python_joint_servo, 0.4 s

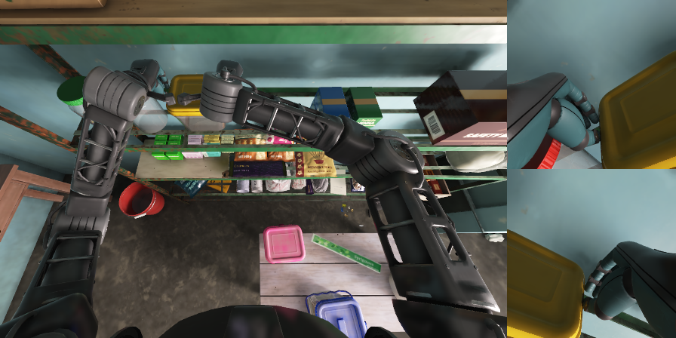R joints 78 9 -75 90 21 -88 79, 626 78 1261, 36 6 -93, 93 -10 36, 7, tips 14 38 123, 20 61 125, 4 59 125, -12 61 122. L joints 41 37 -24 115 17 -87 37, 623 267 1264, 35 9 -93, -93 -12 -35, 10, tips 14 -35 124, 20 -60 125, 4 -61 125, -13 -61 122. Torso joints 514. Base. Head 0 69. Camera 216 0 1652, 36 0 -93, 0 -100 0
right.servo_j([1.363, 0.153, -1.302, 1.576, 0.371, -1.544, 1.386])
right.gripper.move(0.007)
right.move_thumb(0.014, 0.038, 0.123)
right.move_index(0.020, 0.061, 0.125)
right.move_middle(0.004, 0.059, 0.125)
right.move_ring(-0.012, 0.061, 0.122)
left.servo_j([0.711, 0.640, -0.425, 2.000, 0.297, -1.519, 0.638])
left.gripper.move(0.010)
left.move_thumb(0.014, -0.035, 0.124)
left.move_index(0.020, -0.060, 0.125)
left.move_middle(0.004, -0.061, 0.125)
left.move_ring(-0.013, -0.061, 0.122)
torso.move(0.514)
base.move(0.000, 0.000, 0.000)
head.move(-0.001, 1.200)

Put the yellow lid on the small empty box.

right.servo_j([1.365, 0.141, -1.299, 1.580, 0.394, -1.570, 1.372])
right.gripper.move(0.005)
right.move_thumb(0.015, 0.039, 0.123)
right.move_index(0.021, 0.059, 0.125)
left.servo_j([0.685, 0.646, -0.409, 2.018, 0.330, -1.522, 0.640])
left.gripper.move(0.011)
left.move_thumb(0.015, -0.034, 0.124)
left.move_index(0.021, -0.060, 0.125)
left.move_middle(0.004, -0.060, 0.125)
